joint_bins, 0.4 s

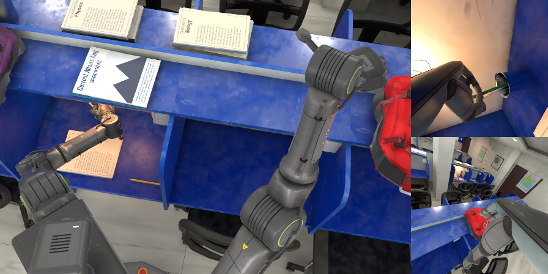R joints 120 13 37 15 -109 32, 745 -8 1763, 13 15 -98, 99 -11 11, 114, tips 18 -13 147, 25 124 148, 5 125 149, -15 125 145, -33 123 122. L joints -7 37 89 -28 -74 23, 384 769 897, -42 72 -55, -86 -51 -1, 0, tips 21 -43 128, 22 -62 130, 8 -52 80, -12 -49 71, -25 -49 64. Torso joints 922. Camera 166 -240 2563, 28 33 -90, 81 -59 4

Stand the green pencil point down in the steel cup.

128 128 128 128 128 128 255 128 128 128 128 128 128 128 128 128 128 128 128 128 128 128 131 121 116 119 135 132 0 128 128 128 128 128 128 128 128 128 128 128 129 128 129 129 128
